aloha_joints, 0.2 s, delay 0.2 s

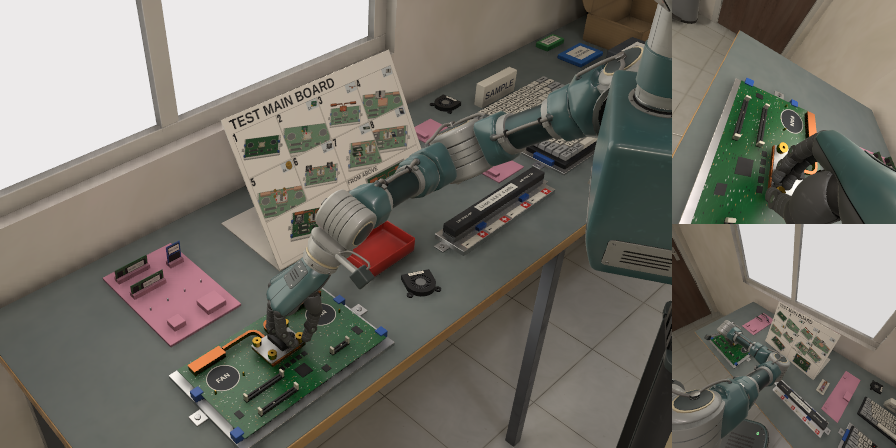R joints 50 16 -70 95 36 -70 31, 509 115 855, -6 -5 -100, 77 63 -8, 6, tips 22 38 123, 24 60 125, 7 60 125, -10 40 61, -21 39 56. Torso joints 733. Base. Camera 189 949 1802, 23 -75 -63, -96 -29 0
[0.867, 0.286, -1.215, 1.656, 0.623, -1.226, 0.535, 0.07, 0.022, 0.038, 0.123, 0.024, 0.060, 0.125, 0.007, 0.060, 0.125, -0.010, 0.040, 0.061, -0.021, 0.039, 0.056, 0.733, 0.000, 0.000, 0.000]

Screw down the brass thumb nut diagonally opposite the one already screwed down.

[0.992, 0.297, -1.255, 1.462, 1.229, -1.108, -0.432, 0.19, 0.014, 0.030, 0.124, 0.024, 0.062, 0.125, 0.006, 0.063, 0.125, -0.010, 0.040, 0.066, -0.021, 0.039, 0.059, 0.733, 0.000, 0.000, -0.001]
